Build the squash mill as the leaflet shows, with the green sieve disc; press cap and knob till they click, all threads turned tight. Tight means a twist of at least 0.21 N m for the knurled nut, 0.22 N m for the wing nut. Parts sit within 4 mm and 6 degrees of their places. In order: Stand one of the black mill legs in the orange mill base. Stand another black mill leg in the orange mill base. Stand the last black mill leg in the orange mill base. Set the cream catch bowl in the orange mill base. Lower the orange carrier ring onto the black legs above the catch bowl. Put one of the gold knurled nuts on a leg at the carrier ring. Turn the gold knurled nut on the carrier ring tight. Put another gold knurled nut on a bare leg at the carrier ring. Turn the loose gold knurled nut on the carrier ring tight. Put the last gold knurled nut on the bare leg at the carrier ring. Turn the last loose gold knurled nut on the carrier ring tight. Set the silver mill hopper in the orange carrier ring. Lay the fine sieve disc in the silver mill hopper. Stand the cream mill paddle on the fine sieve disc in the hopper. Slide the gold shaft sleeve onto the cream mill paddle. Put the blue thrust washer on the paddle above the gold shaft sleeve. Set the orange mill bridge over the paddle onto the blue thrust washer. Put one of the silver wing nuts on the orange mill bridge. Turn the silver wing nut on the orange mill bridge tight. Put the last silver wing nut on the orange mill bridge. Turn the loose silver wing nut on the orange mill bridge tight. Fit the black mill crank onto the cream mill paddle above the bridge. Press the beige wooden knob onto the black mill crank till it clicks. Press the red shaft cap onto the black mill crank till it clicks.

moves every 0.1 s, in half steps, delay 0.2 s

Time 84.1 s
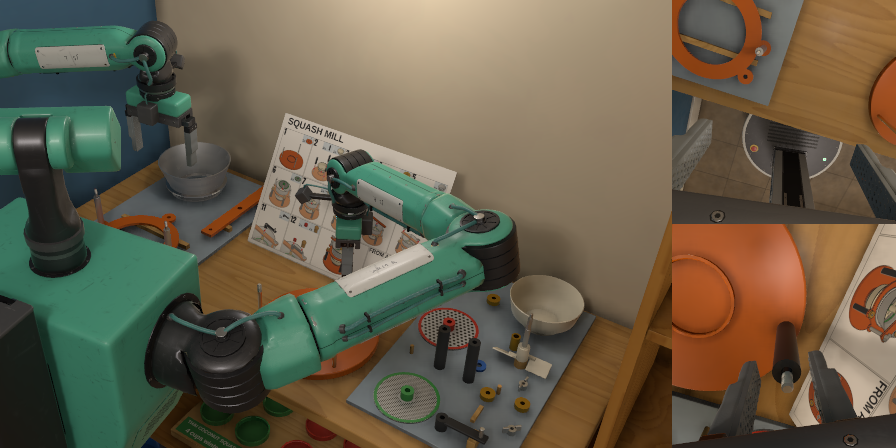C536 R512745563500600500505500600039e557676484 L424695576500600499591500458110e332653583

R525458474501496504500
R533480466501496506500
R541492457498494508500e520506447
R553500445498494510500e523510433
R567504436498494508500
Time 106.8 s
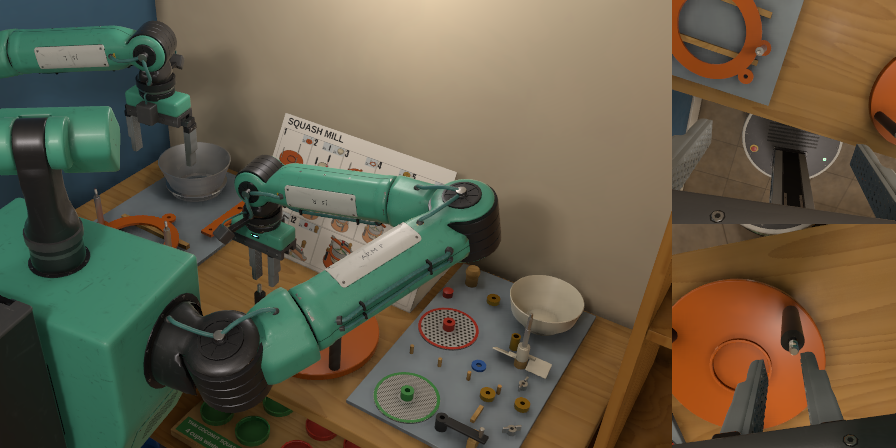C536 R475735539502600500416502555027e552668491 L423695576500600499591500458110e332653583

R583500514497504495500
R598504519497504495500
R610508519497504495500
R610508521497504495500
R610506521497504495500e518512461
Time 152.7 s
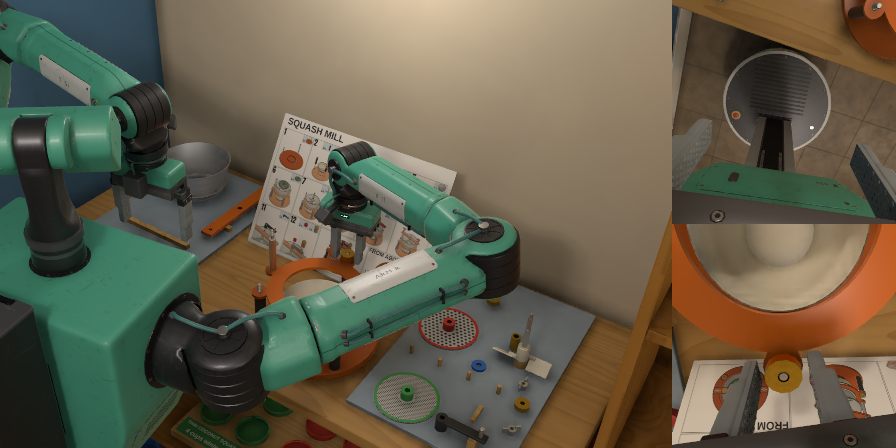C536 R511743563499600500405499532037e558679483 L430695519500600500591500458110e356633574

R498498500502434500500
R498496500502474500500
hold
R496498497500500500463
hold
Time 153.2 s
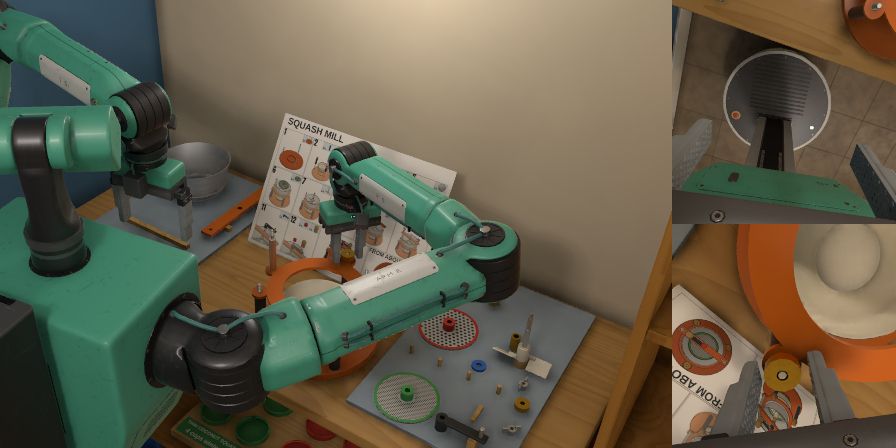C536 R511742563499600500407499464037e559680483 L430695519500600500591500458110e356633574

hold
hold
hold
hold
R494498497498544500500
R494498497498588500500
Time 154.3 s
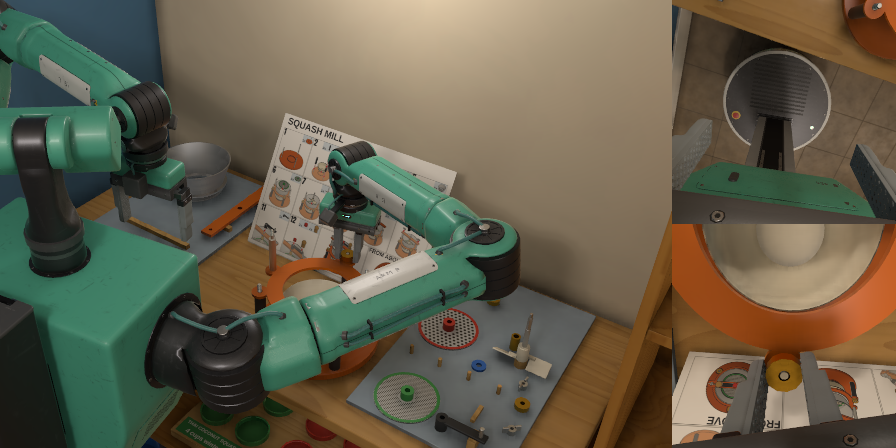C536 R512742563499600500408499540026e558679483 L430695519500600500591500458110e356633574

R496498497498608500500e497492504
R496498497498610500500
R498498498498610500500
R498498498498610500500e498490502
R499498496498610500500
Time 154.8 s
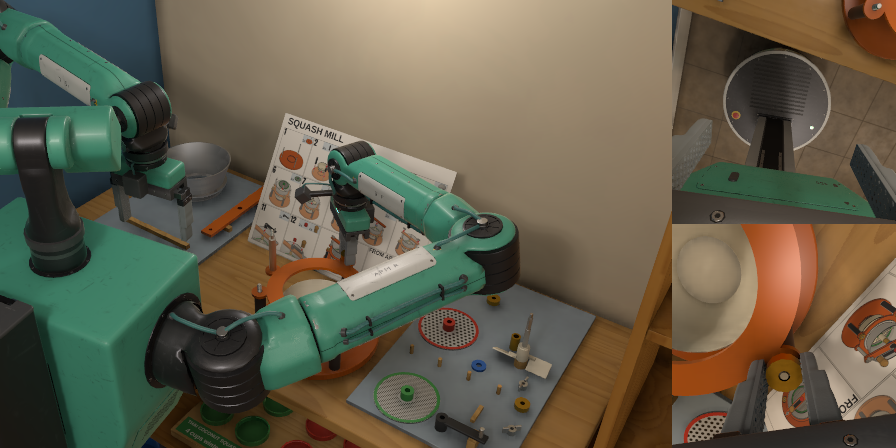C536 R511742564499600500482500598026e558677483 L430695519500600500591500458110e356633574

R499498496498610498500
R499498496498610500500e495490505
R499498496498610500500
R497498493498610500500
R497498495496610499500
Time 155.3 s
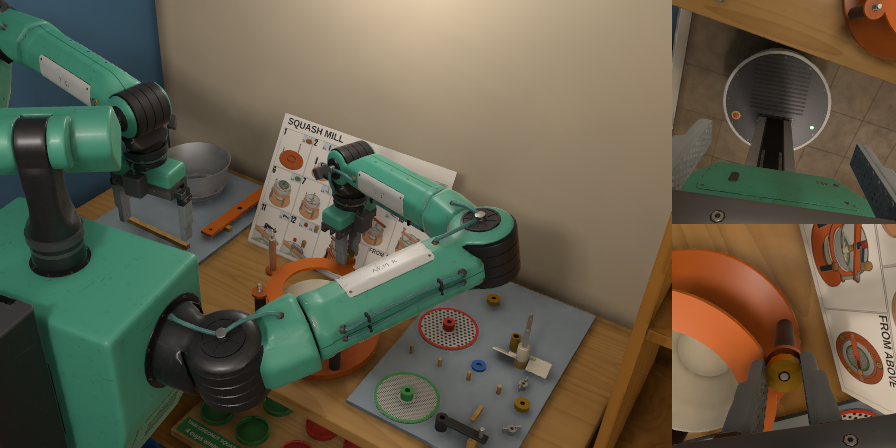C536 R512743564499600500572500569025e557674484 L430695519500600500591500458110e356633574

R497498493496610499500e495486505
R497496493496610499500
R497496493496610499500
R495496493498608502500e495488503
R495496493498610502500
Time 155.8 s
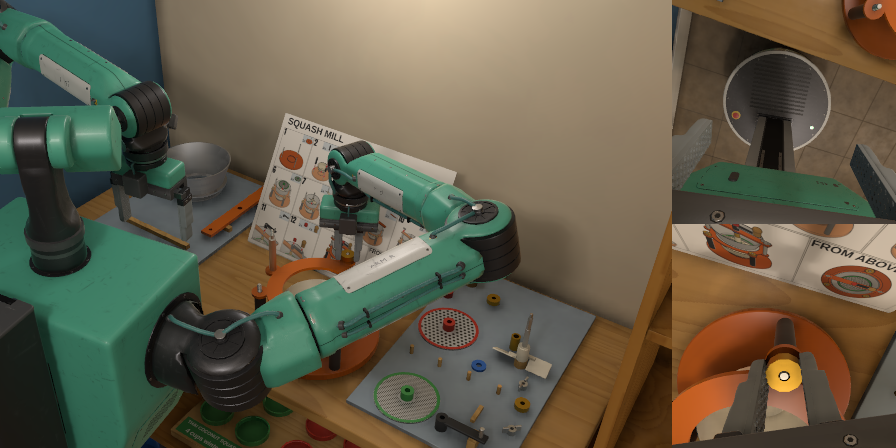C536 R512743564500600500595500470025e556671484 L430695519500600500591500458110e356633574

R495496495498610502500
R495496495496610501500
R495496495496610501500e493486507
R495496495498608502500
R495496495498610500500
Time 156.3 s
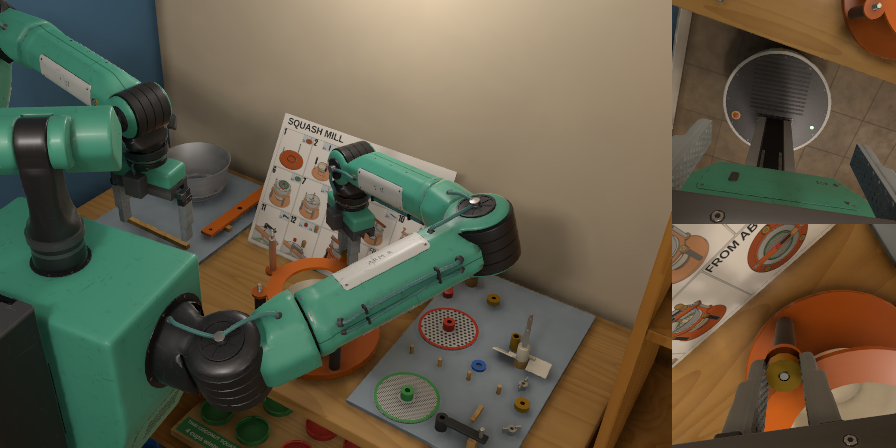C536 R512743564499600500528500404025e555667484 L430695519500600500591500458110e356633574

R495496495498610500500e493484505
R495496495496610501500
R494496497496602501512
R494496497498568502500
R496496497498526500500
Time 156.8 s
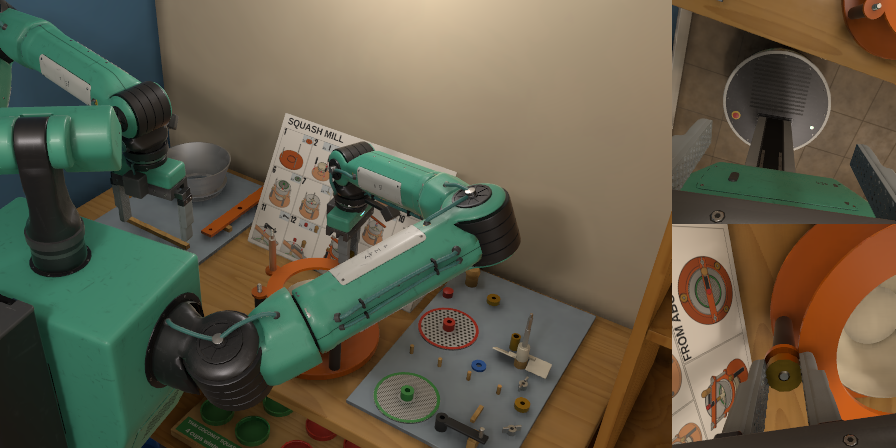C536 R512743563499600500436499423033e554663484 L430695519500600500591500458110e356633574

hold
hold
hold
hold
hold
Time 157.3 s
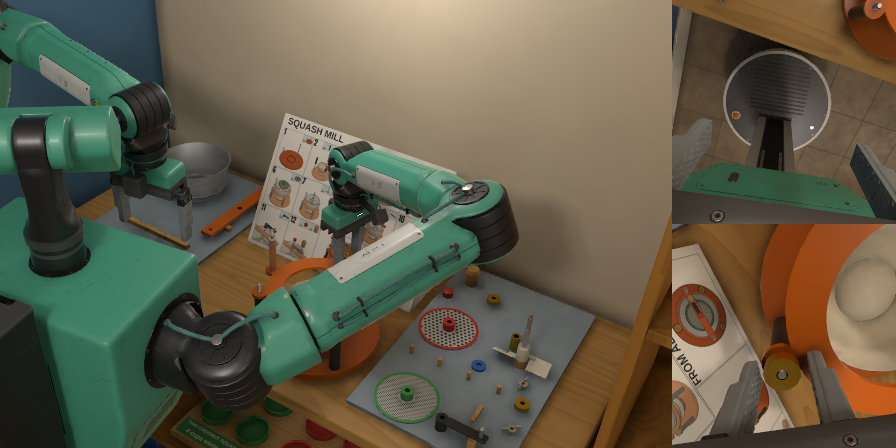C536 R511742563499600499428499431037e554663484 L430695519500600500591500458110e356633574

R498498500502454500500
R498498500502410500500e501512504
R498498498502390500500
R498498498502386500500
R498498498500386500500
R498498498500386500500e501514506
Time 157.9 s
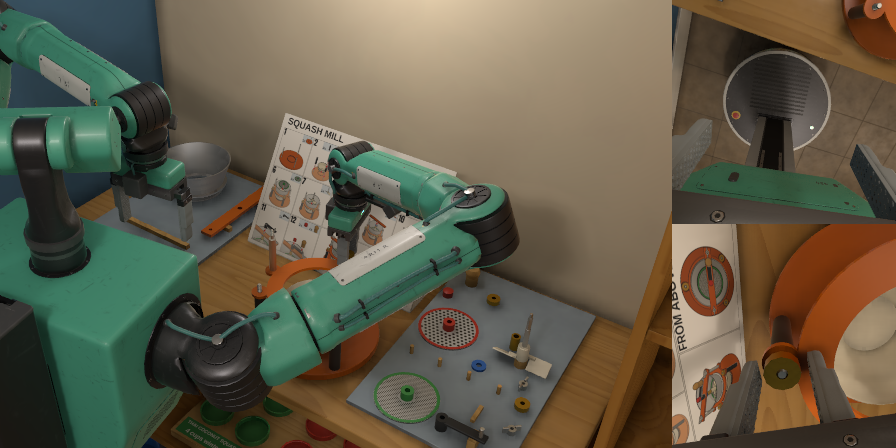C536 R511742563499600500471499404037e554665484 L430695519500600500591500458110e356633574

R498498500502386500500
R498498500502388500500
R498498498502388500500e504514503
R498498500502386500500
R498498498502386500500
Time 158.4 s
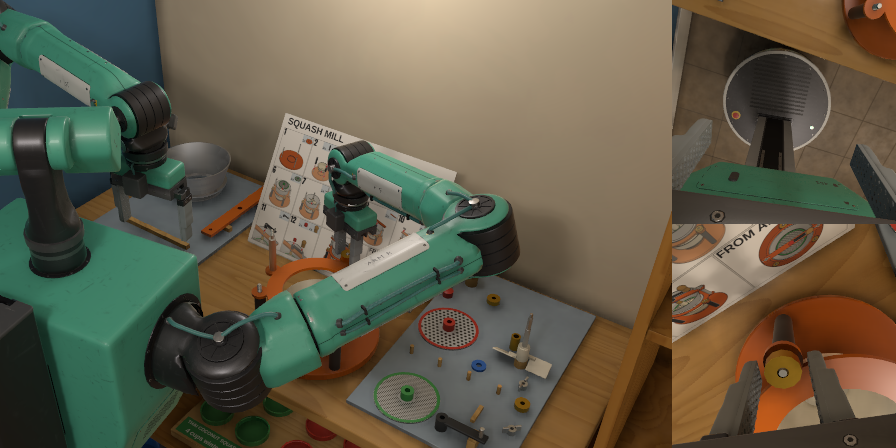C536 R511742563499600499566500425037e556669484 L430695519500600500591500458110e356633574

R498500498502386500500e502514502
R498498500502386500500
R496498499502386500500
R496498499502386500500
R498498498500388500500e499506504
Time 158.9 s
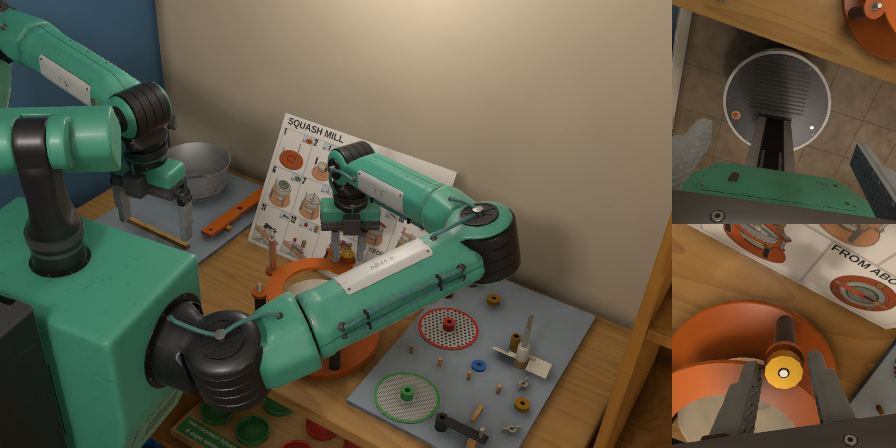C536 R512743563500600499599500517037e557672484 L430695519500600500591500458110e356633574

R498496498500388500500
R498498500502394500500
R498498500502432500500
R498498498500472500500
hold
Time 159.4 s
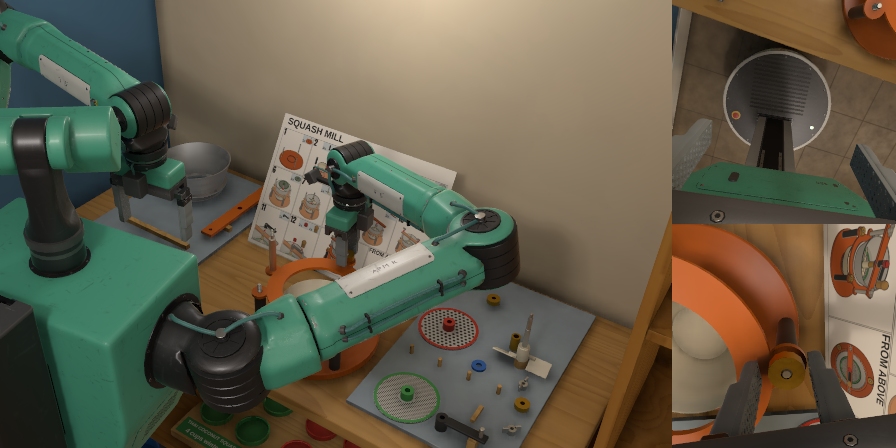C536 R511742563500600500539500592037e557675484 L430695519500600500591500458110e356633574

R498498500500500500463
R498498500
hold
hold
hold
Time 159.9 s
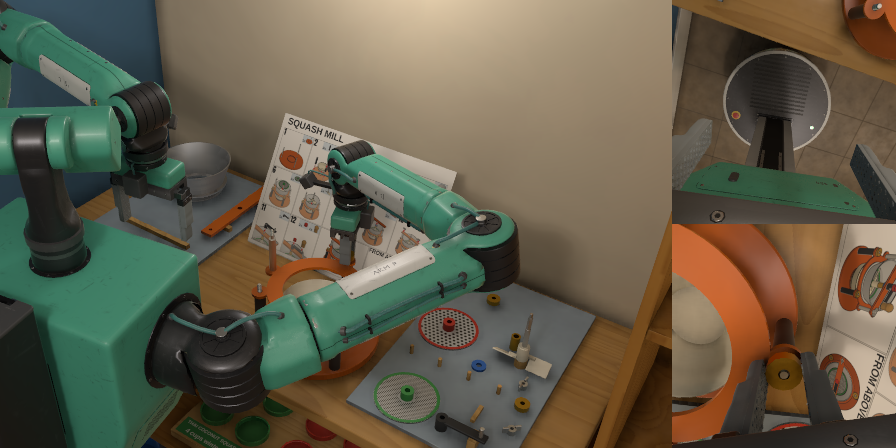C536 R512742564500600500527500596027e557676484 L430695519500600500591500458110e356633574

hold
R497498495500546500500
R497498495498592500500e495490507
R497498495498612500500
R497498495498614500500
R497498495498616500500e495488505
R497498495496614499500
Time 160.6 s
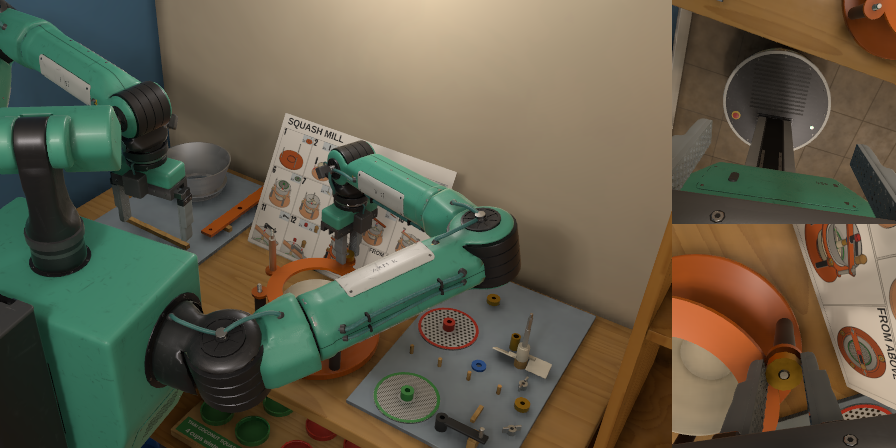C536 R512742564500600500577500564027e557674484 L430695519500600500591500458110e356633574

R497498495496616501500
R497498495498616502500e495490505
R497498495498618500500
R495498495498616500500
R495498495498614500500e493486507
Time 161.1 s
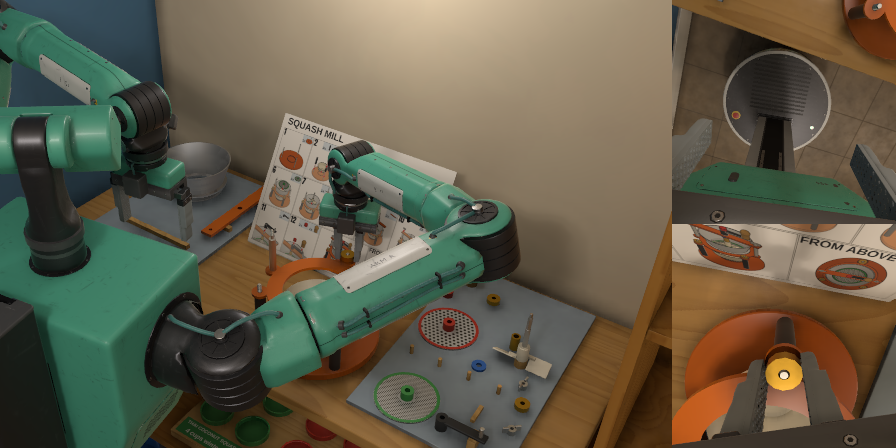C536 R512742564500600500591500458027e556670484 L430695519500600500591500458110e356633574

R495498495498610502500
R495498495498582502500
R495498495498552502500
R495498495498534500500
R495498495498530500500
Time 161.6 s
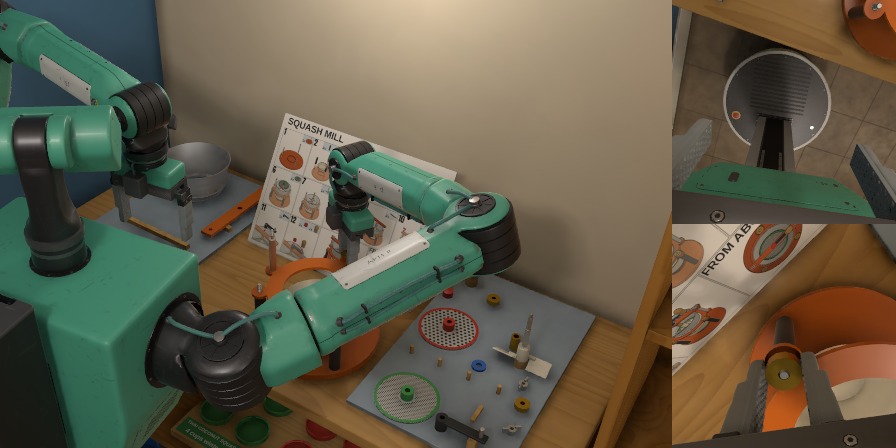C536 R512743564499600500537500407027e556668484 L430695519500600500591500458110e356633574

R495498495498530500500
R495498495498530502500
R495498495498530502500
R495498495498530500500
R495498495498530500500
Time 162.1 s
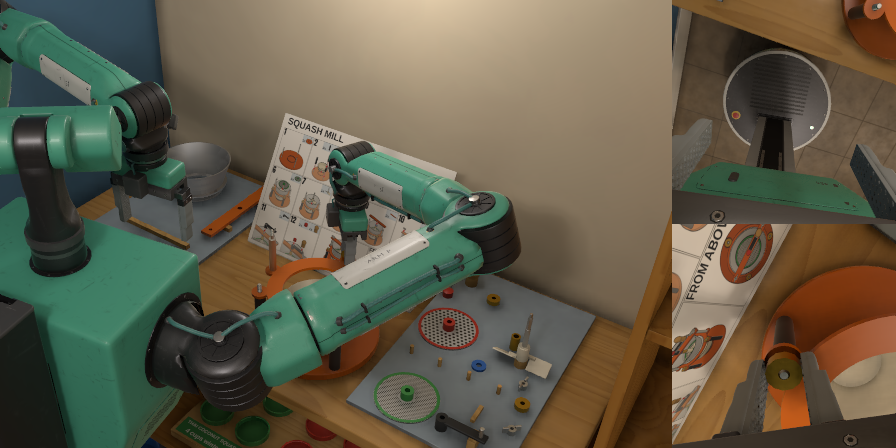C536 R512743564499600500509500400027e555667484 L430695519500600500591500458110e356633574

R495498495498530500500e495492505
R495498495498530502500
R495498495498530502500
R495498495498530502500
R495498495496530499500
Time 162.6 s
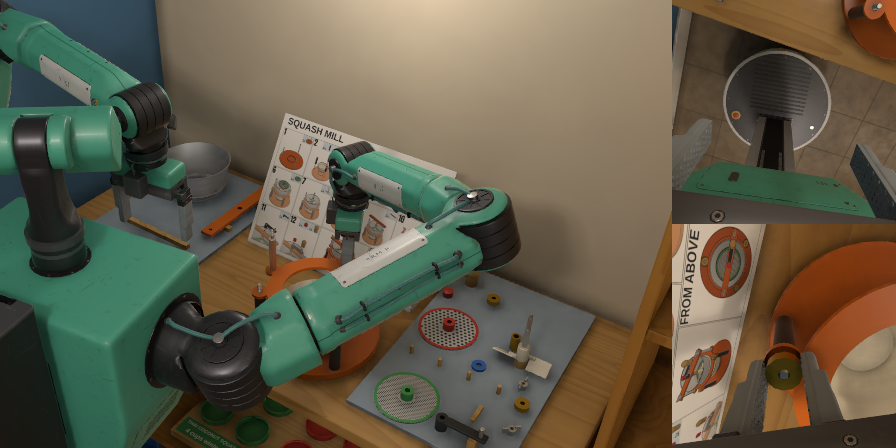C536 R512743564499600501485500401027e555666484 L430695519500600500591500458110e356633574

R494498497496530499500
R494498497498530502500
R494498497498532502500
R495498495498532502500
R494498497498530502500
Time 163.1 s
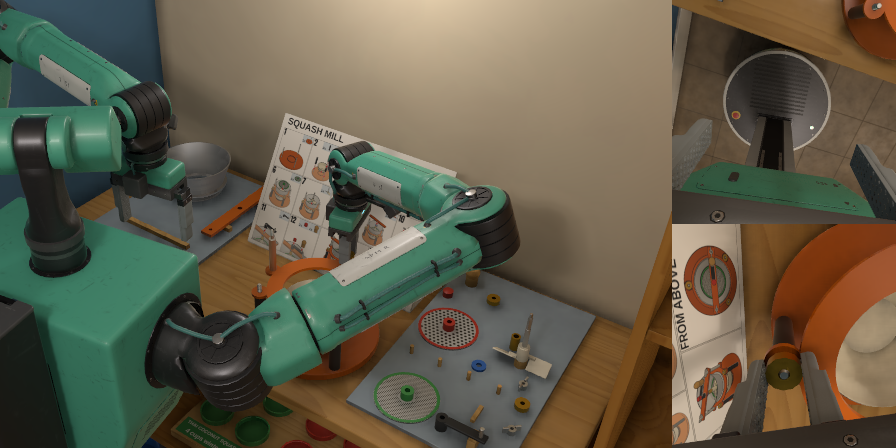C536 R512743564499600500460500408027e555665484 L430695519500600500591500458110e356633574

R494498497498530502500
R494498497498524500500
R498498498500490500500
hold
hold
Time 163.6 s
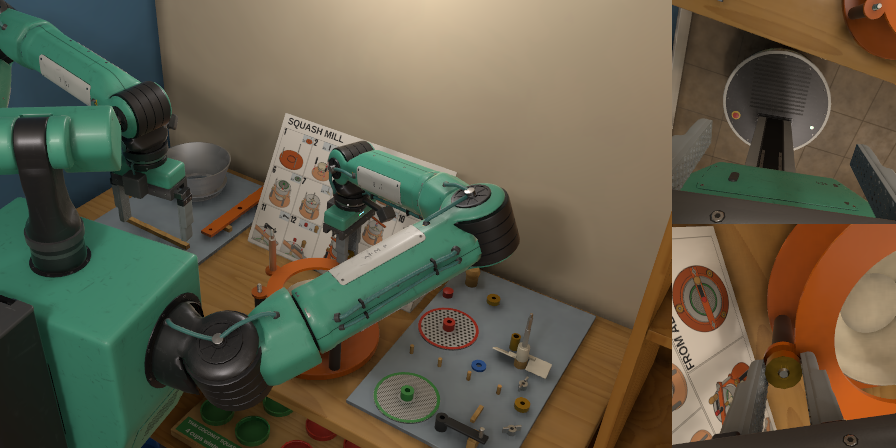C536 R511743564499600500445499417027e554665484 L430695519500600500591500458110e356633574

hold
hold
R498498498500508500500
R498498498500514500500
hold
hold
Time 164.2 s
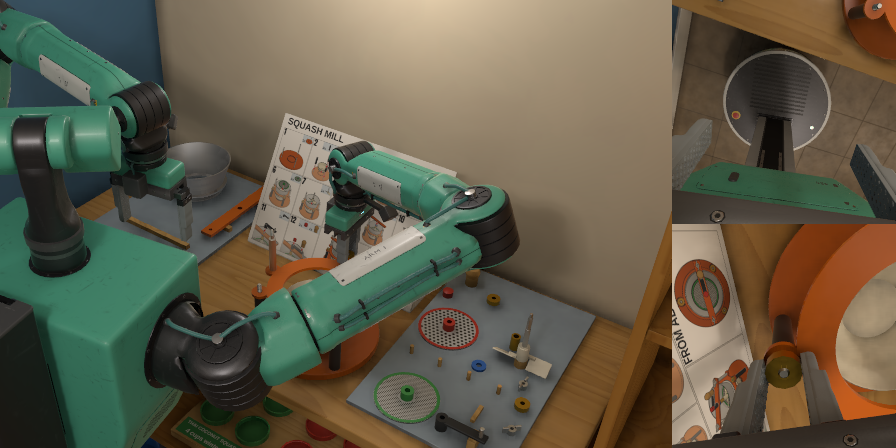C536 R511743564498600500446499416026e555665484 L430695519500600500591500458110e356633574

hold
R498498498500514500500
R498498498498524500500
R498498498498518500500
hold
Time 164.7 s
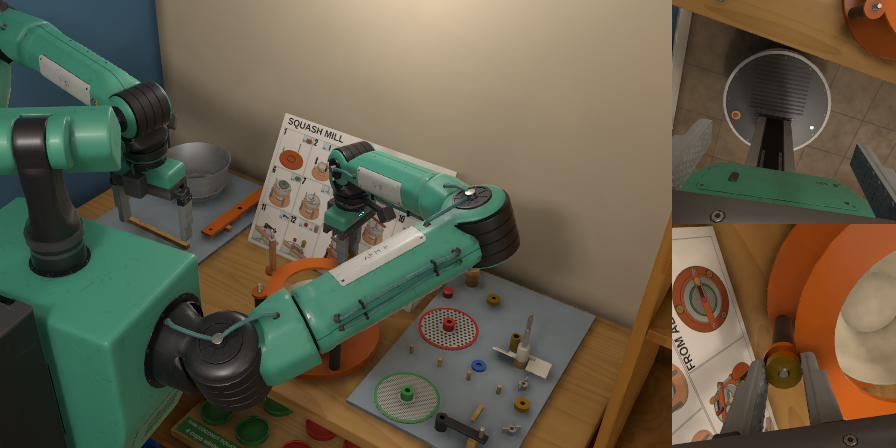C536 R512743564498600500437499422026e554665484 L430695519500600500591500458110e356633574

hold
R498498498500500500511
hold
hold
hold
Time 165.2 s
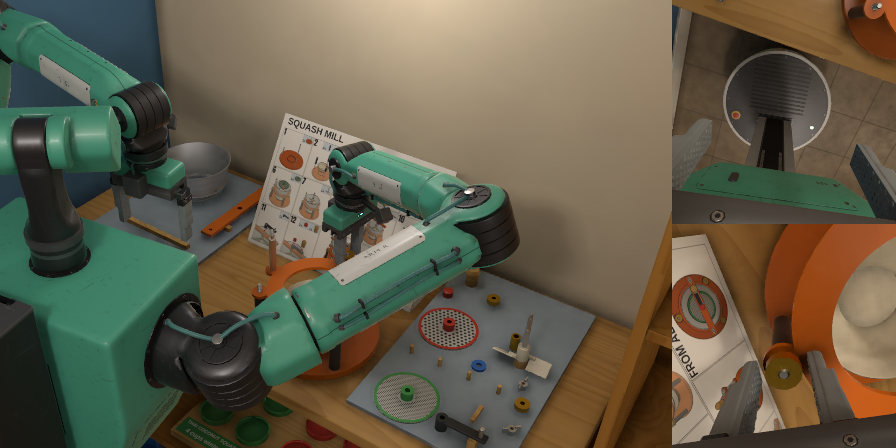C536 R512743564499600500435499424037e554664484 L430695519500600500591500458110e356633574

R498498500500496500500
R498498500500472500500
R496498497502444498500
R498498498502430498500
R498498498502432500500e502506500
R498498498500456500500
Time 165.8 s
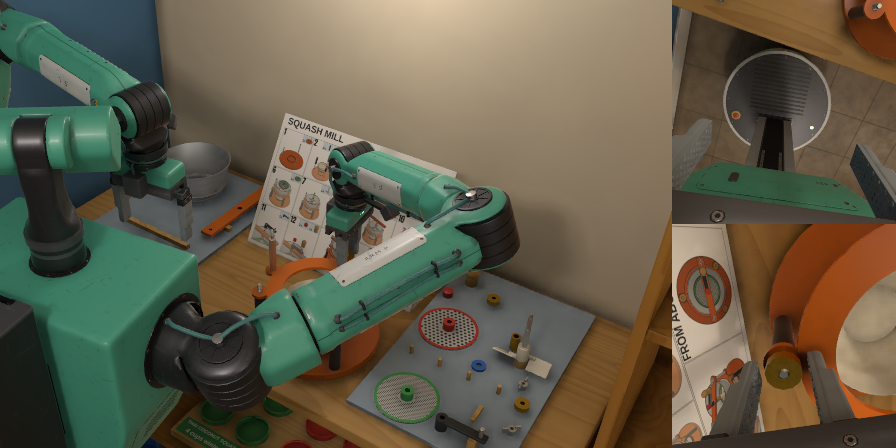C536 R512742564499600500462500407037e555666484 L430695519500600500591500458110e356633574

R498498500500482500500
R496498499
R498498498500500500463
R498498498
hold
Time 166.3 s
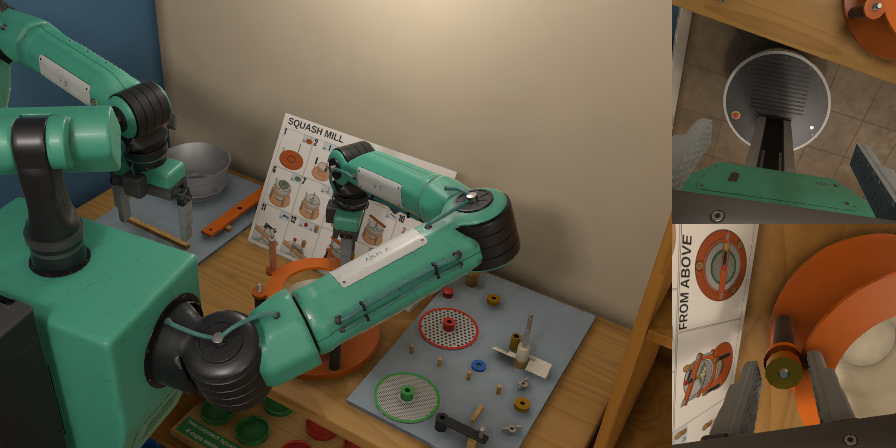C536 R511743564499600500482500402035e555666484 L430695519500600500591500458110e356633574

R498498498500502500500
R498498498500504500500
R498498498500514500500
R498498498500522500500
R498498498500522500500
R498498498500516500500
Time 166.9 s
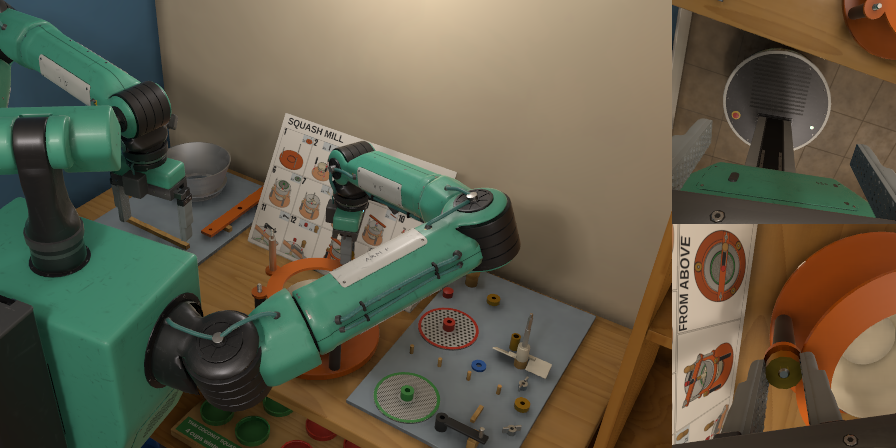C536 R512743564499600500478500402026e555666484 L430695519500600500591500458110e356633574

R498498498500498500500
hold
hold
hold
hold
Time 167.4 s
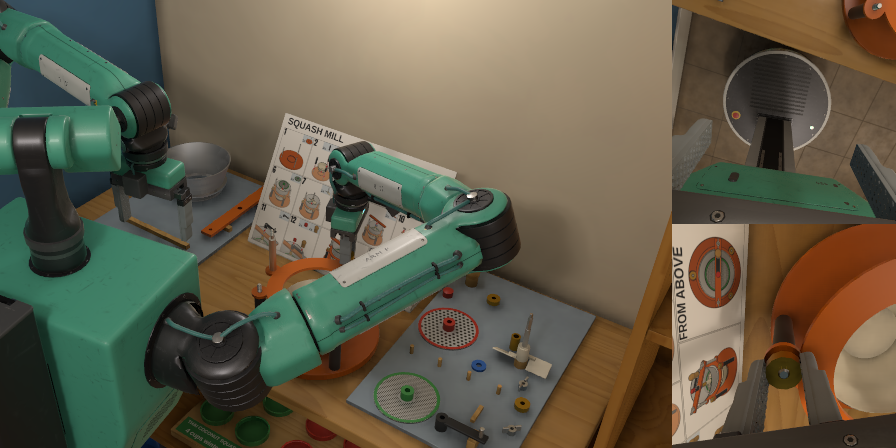C536 R512743564499600501472500404025e555666484 L430695519500600500591500458110e356633574

R498498498500506500500
R498498498500512500500
R498498498500512500500
hold
hold
R498498498500502500518
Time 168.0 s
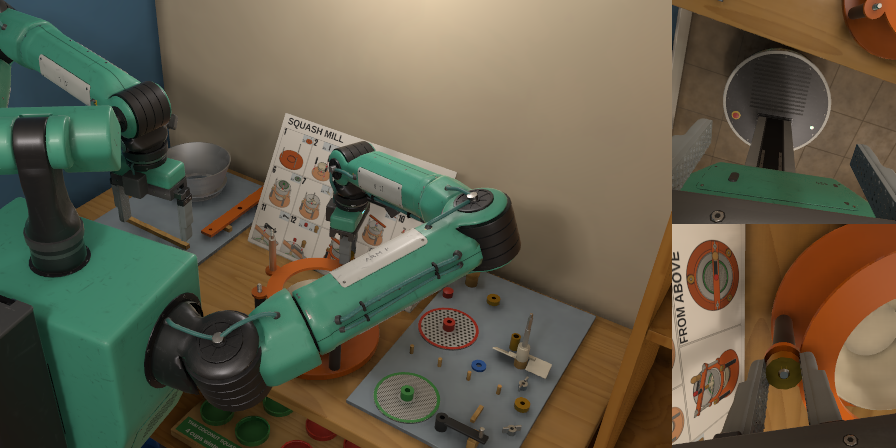C536 R512743564499600501467500405025e555666484 L430695519500600500591500458110e356633574

hold
hold
hold
R498494500
R498478498
R503460494
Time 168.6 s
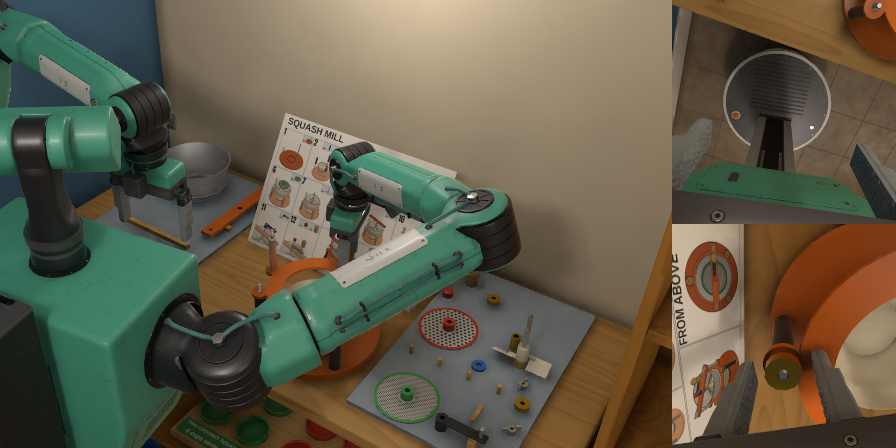C536 R512743563498600501467500406043e555666483 L430695519500600500591500458110e356633574

R514456489500498500500
R528464483500496502500
R539482479499494504500
R549496479501494506500
R570508477501492506500
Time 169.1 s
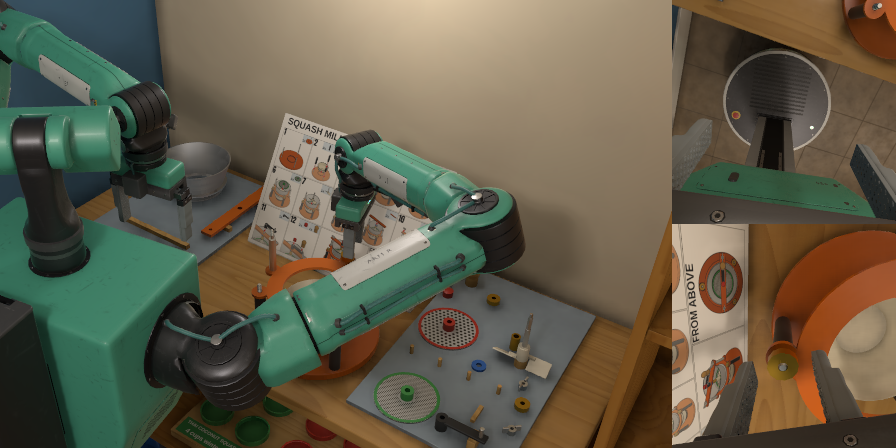C536 R515735562498600500468500405043e556664479 L429695519500600500591500458110e356633574

R588516476501490506500e524526452
R600518481501488506500e521526455
R602516487503488507500e517528463
R603516495503488507500e513528476
R602520499501490506500e507526493
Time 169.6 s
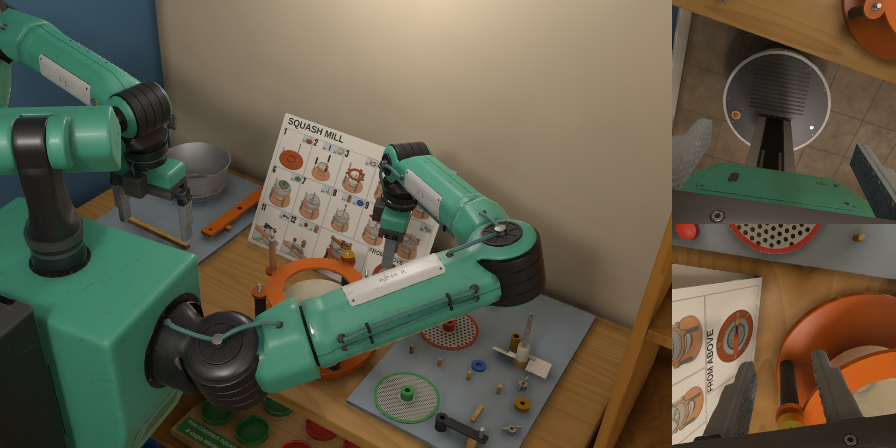C536 R534737556492600501476499403043e562669467 L430695519500600500591500458110e356633574

R601526505501490506500e503524505
R598532511503490505500
R595534516503490505500
R594536518501490504500
R593536522501492504500
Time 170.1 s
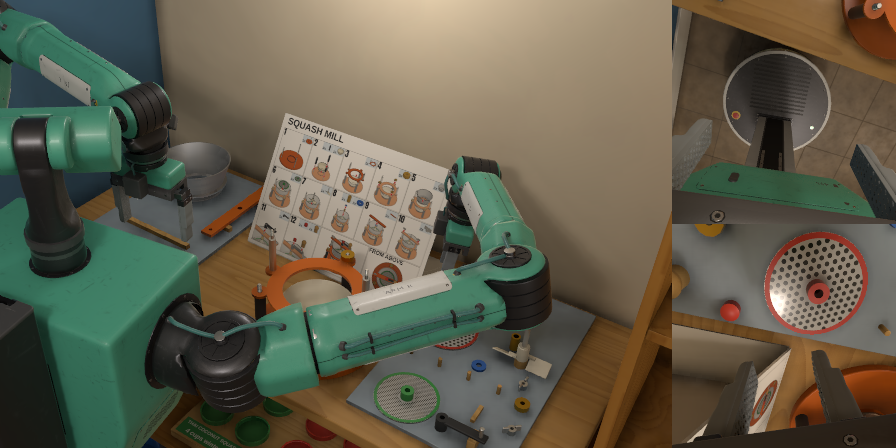C536 R564745557484599501486499401043e564678465 L430695519500600500591500458110e356633574

R589536523504492503500
R575540523504494503500
R553540518502496502500
R528538512
R509530504
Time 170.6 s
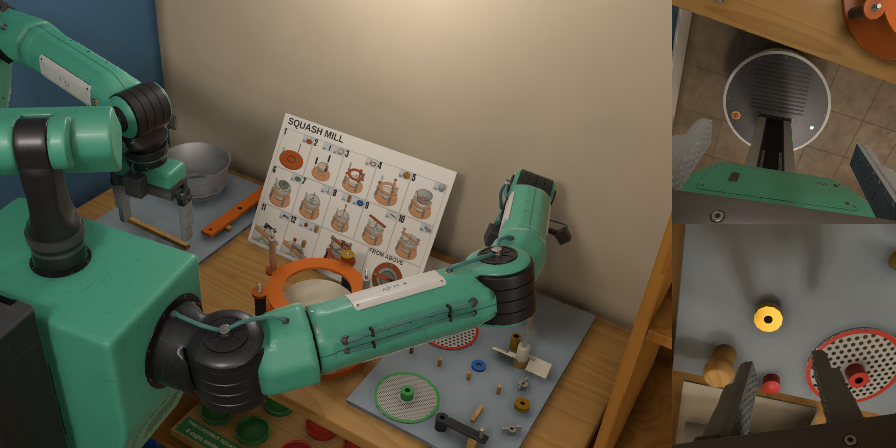C536 R585754562480598502493500400043e562685475 L430695519500600500591500458110e356633574

R500516500
hold
hold
hold
hold
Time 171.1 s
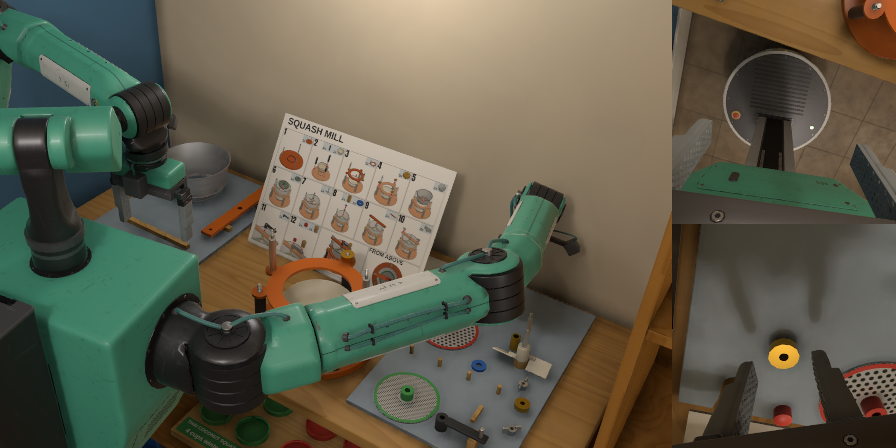C536 R590761563479598501494500400043e561689480 L430695519500600500591500458110e356633574

hold
hold
R494496499
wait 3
R494514499
R492530498500498500500
R490534498
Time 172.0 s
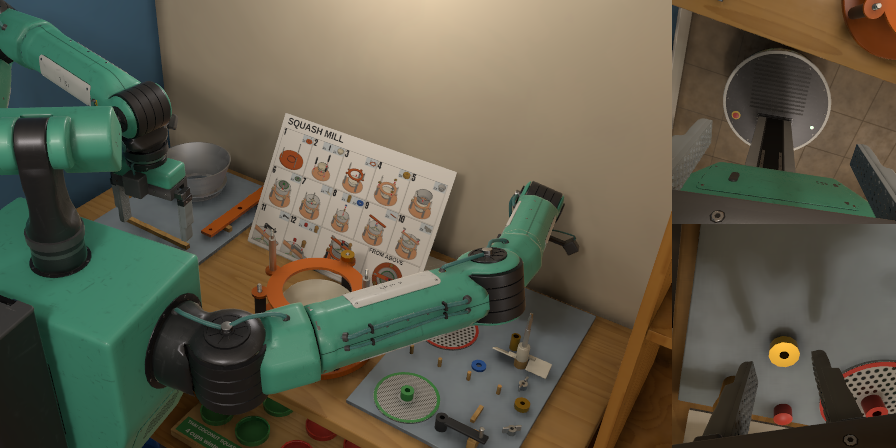C536 R589761564479598501494500400043e561689480 L430695519500600500591500458110e356633574

R492526498
R492518498
R492514498
hold
R496500499
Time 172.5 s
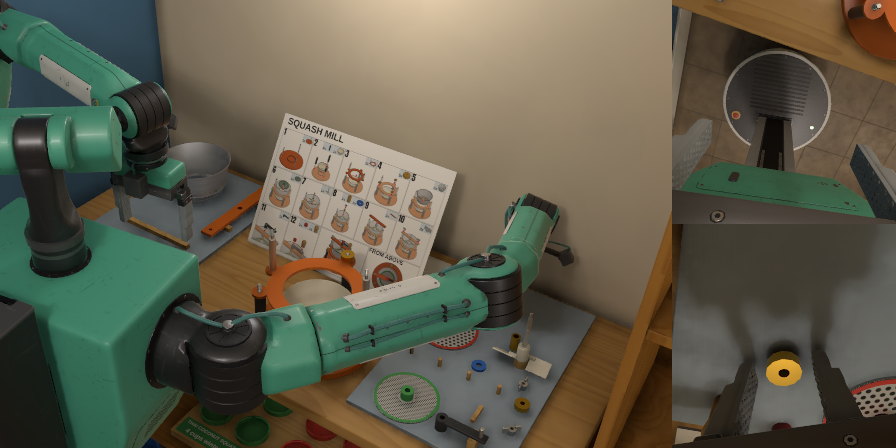C536 R588768564479598501495500400043e561692481 L430695519500600500591500458110e356633574

hold
R498496500500500500460
R498496500500500500460
R496498499500500498460
R496498497500500498473
hold
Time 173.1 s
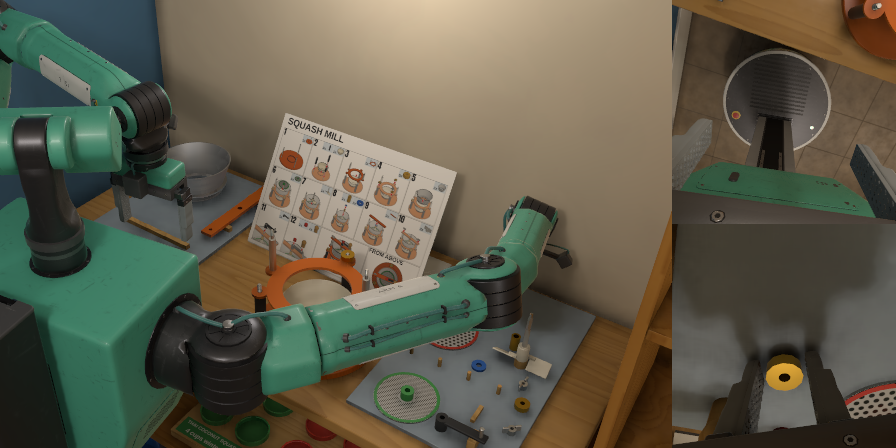C536 R588769564479598501495500400027e560693481 L430695519500600500591500458110e356633574

hold
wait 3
R493476497
R485454491500498500500
R463434479502486498500e512458468
R442428464502474498500
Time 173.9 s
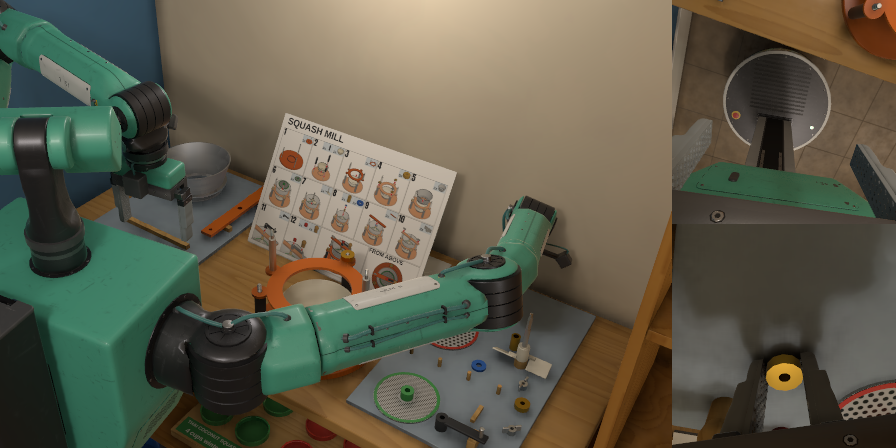C536 R587768563480598501495500400027e561692480 L430695519500600500591500458110e356633574

R425426455500468498500
R420430452500466498500
R418432451500464498500
R420432452500466498500
R418432451498466498500
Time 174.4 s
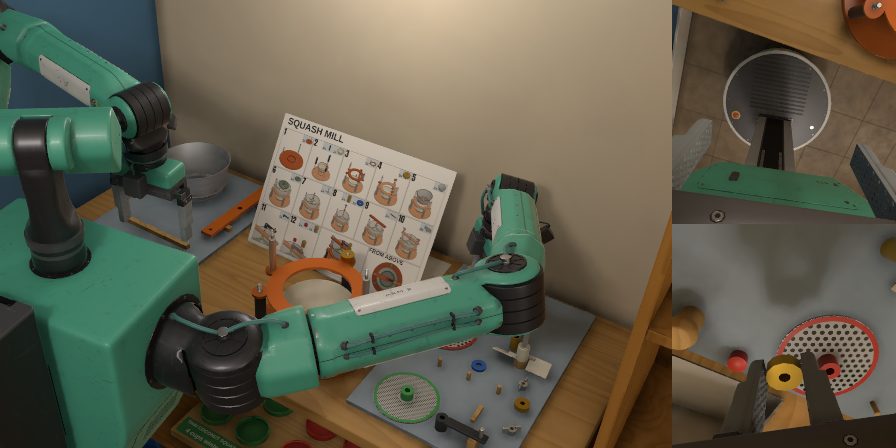C536 R571750554482598498519502402027e565680463 L430695519500600500591500458110e356633574

R416432451498466500500
R416432451498464500500
R418430451498464500500e499474473
R418432451498466500500e498474479
R418432451498466502500e497476483
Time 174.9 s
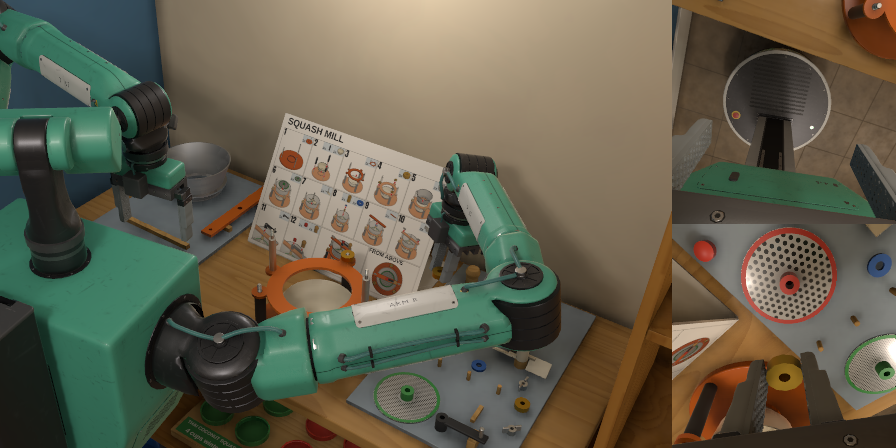C536 R552735543485599493545501411027e566675454 L430695519500600500591500458110e356633574

R421436454498470502500
R427440457498474502500
R438450464498476502500
R449464470500478502500
R454478475500478502500
